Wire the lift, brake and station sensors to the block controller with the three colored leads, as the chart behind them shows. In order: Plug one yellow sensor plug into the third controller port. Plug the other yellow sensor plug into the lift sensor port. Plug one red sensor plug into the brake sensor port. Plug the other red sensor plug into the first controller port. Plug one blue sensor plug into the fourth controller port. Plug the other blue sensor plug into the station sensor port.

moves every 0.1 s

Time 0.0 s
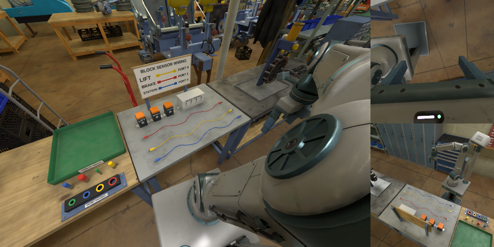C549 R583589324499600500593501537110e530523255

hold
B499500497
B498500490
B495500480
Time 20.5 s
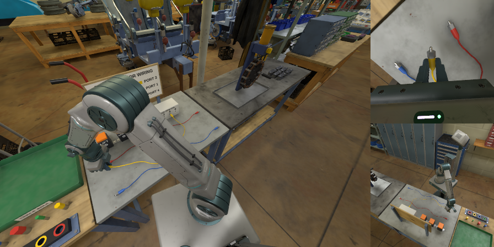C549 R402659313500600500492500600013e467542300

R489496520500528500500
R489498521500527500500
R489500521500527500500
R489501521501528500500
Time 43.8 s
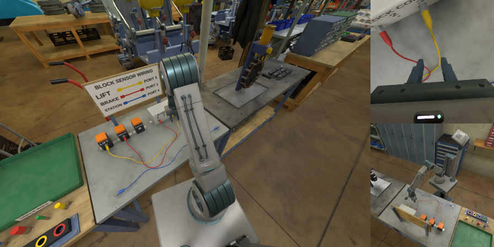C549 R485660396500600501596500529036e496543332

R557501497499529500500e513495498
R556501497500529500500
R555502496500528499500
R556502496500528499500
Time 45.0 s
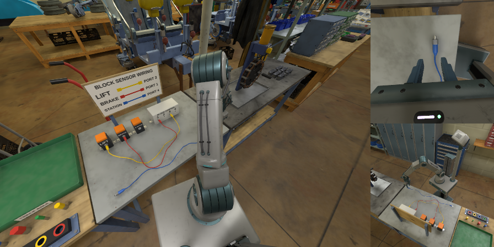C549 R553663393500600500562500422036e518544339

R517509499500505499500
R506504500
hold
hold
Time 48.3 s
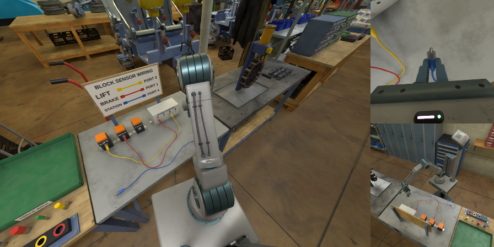C549 R506659407501600500595499531013e507545338

R459504514500472500500
R462507517500477500500
R466510519500484501500
R474513518500491501500
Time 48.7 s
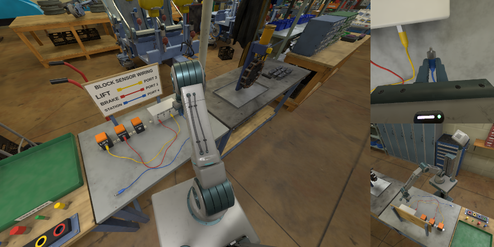C549 R491662414500600500581500558013e502551344

R484514516
R492509509
hold
R500499500
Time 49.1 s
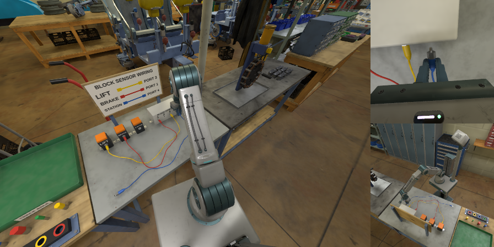C549 R487666418500600500580500559013e500556347

hold
hold
hold
R497505504500500499500
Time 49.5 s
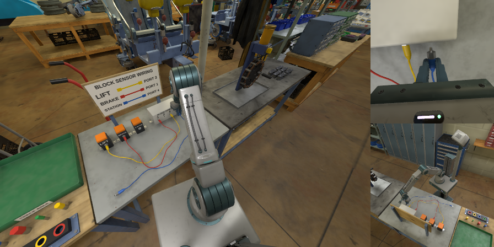C549 R487666418500600500581500559013e500556347

R495509509
R494508509
R496503506
R496500505
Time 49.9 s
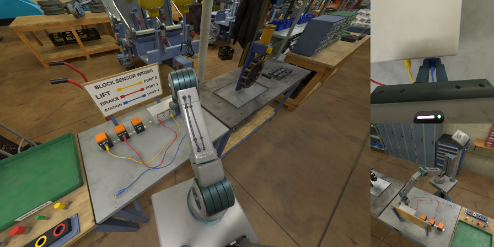C549 R485668421501600500581499559013e498560350

R494500508
R493500510
R492500511
R493500510
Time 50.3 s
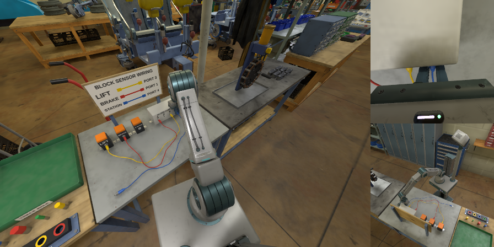C549 R483668424502600498580500559013e497563352

R496500507
R499501503
R502501499502500501500
hold
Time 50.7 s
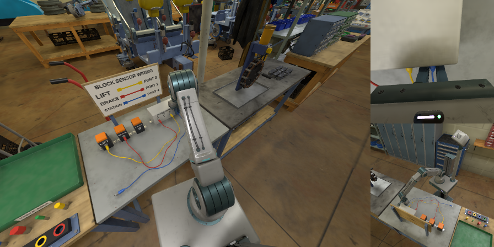C549 R484668423501600500580499560013e497562351

hold
R501500499
hold
R501500499500500500523
hold
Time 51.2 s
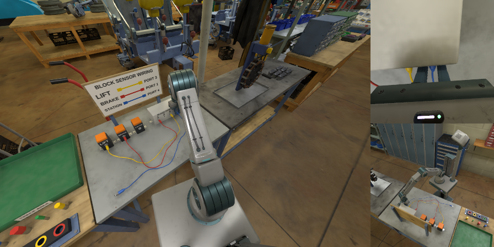C549 R484668423501600500580499560034e498562351

hold
hold
R500498499
R501488495
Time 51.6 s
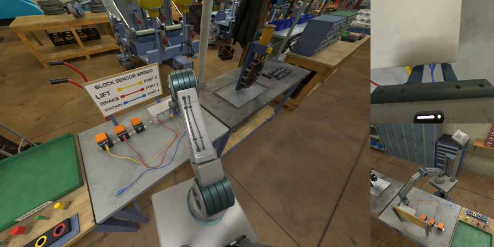C549 R484668422501600500580500560036e498561351

R500478487500499500500
R491476469500497500500
R480482452500494500500
R473491443500489500500
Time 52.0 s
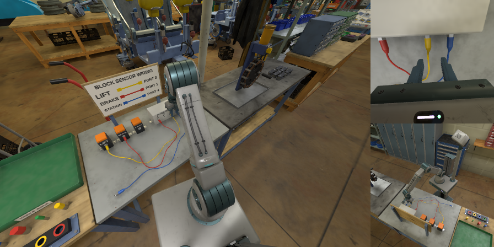C549 R479659407500600501576499565036e497550341

R471497441499484500500
R470501441499479500500
R470501441499477499500
R469501440499477500500
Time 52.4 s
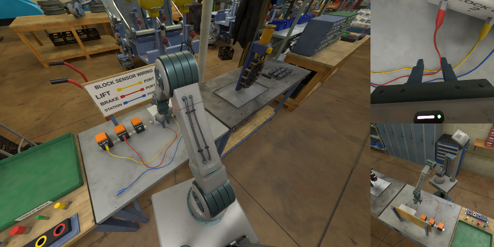C549 R466659381501600500552499585036e495540327

R469501441499477500500
R470502441500477500500
R469502441500477500500
R469501440499477500500
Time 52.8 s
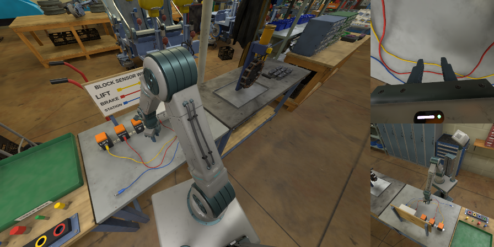C549 R453660355501600501520499598036e492534316

R470501440499477500500
R470501441499477500500
R470502441499476500500
R469502440500476500500
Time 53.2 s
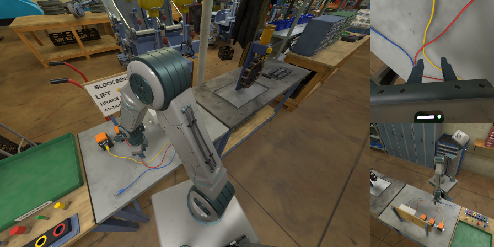C549 R441661329501600500484500599036e488532307

R469501440500477500500
R470501440499477500500
R470502441499478500500
R471503444499480500500e481505481
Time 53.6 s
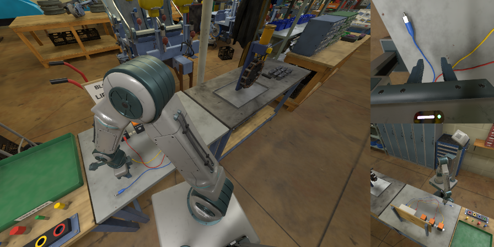C549 R428661304501600500452500588036e481533299

R474504449500483500500
R481508460500489500500
R487511473499494501500
R493509487
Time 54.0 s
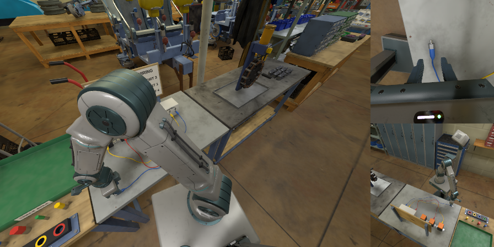C549 R421665288501600500440500580036e474536292

hold
R500500500500500500500
hold
R500501501
R501512502
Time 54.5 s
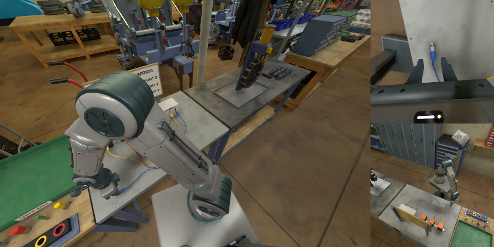C549 R420665288501600500439501580036e472537292

R501523502500500501500
R500526501
R500522501
R501514500
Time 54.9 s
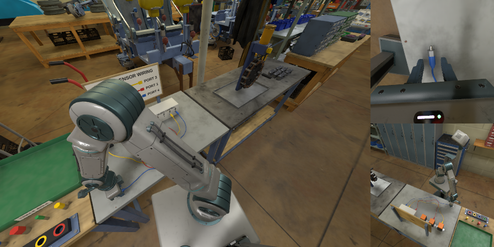C549 R421675289500600500440500580036e466541293

R500507500
hold
hold
R500500500500500500464
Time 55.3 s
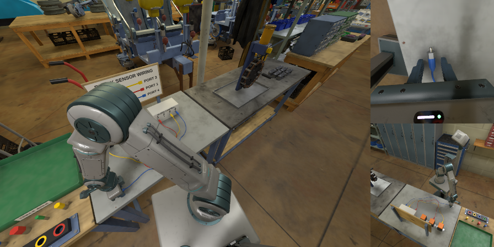C549 R420677289500600500439500580036e464543293

hold
hold
hold
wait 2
R501488500
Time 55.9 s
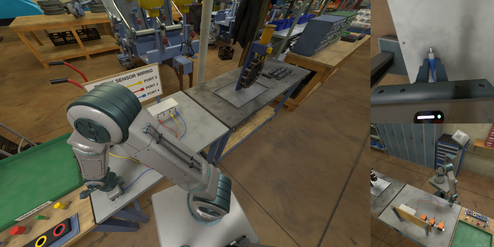C549 R420677289500600500439500580013e464543293

R501475501500501500500
R503464509500506500500
R504461520500513500500
R507468533500521500500
